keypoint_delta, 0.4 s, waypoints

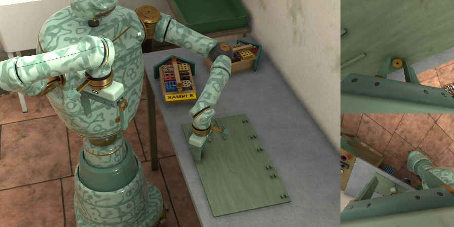R -189 806 885, 0 100 1, -87 -1 49, 110. L 91 1238 1148, 0 100 0, -46 0 -89, 36. Base. Camera 1262, -1 67 74, 100 2 0

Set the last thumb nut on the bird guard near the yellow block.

R500500500 L500493500510500518491500483 B500500500
